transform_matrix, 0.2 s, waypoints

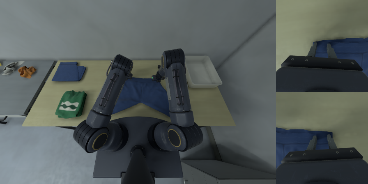R 603 -188 18, 38 4 -93, 11 -99 0, 36. L 626 102 18, 37 -9 -93, -24 -97 0, 35. Base. Head 0 62. Camera 37 0 813, 47 0 -88, 0 -100 0
right matrix: 0.920 0.110 0.377 0.603 0.103 -0.994 0.039 -0.188 0.379 0.003 -0.925 0.018; gripper: 0.036
left matrix: 0.900 -0.236 0.365 0.626 -0.220 -0.972 -0.086 0.102 0.375 -0.003 -0.927 0.018; gripper: 0.035
base: 0.000 0.000 0.000
head: -0.001 1.083

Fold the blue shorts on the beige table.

right matrix: 0.920 0.110 0.376 0.602 0.103 -0.994 0.039 -0.187 0.378 0.002 -0.926 0.016; gripper: 0.031
left matrix: 0.901 -0.236 0.364 0.625 -0.220 -0.972 -0.086 0.100 0.374 -0.003 -0.927 0.015; gripper: 0.031
head: 0.000 1.080
